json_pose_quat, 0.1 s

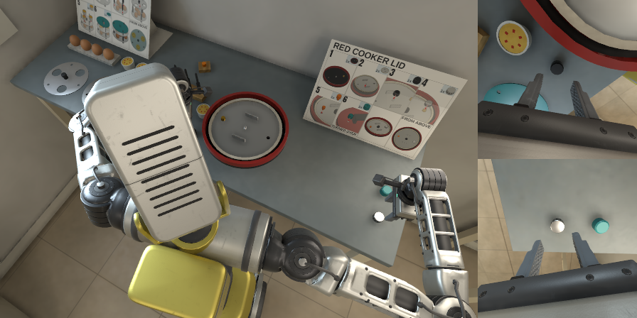R 291 -483 98, 0 0 -100, 100 4 0, 49. L 451 210 87, 0 1 -100, -95 -30 -1, 47. Base. Camera -82 -144 957, 44 14 -89, 26 -96 -3
{"right": {"position": [0.291, -0.483, 0.098], "rotation": [0.000, 0.694, 0.720, -0.001], "gripper": 0.049}, "left": {"position": [0.451, 0.210, 0.087], "rotation": [0.003, -0.806, 0.591, 0.000], "gripper": 0.047}, "base": [0.000, 0.000, 0.000]}

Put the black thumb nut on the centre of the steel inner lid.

{"right": {"position": [0.292, -0.483, 0.098], "rotation": [0.001, 0.694, 0.720, -0.001]}, "left": {"position": [0.453, 0.209, 0.058], "rotation": [0.003, -0.806, 0.592, 0.000]}}
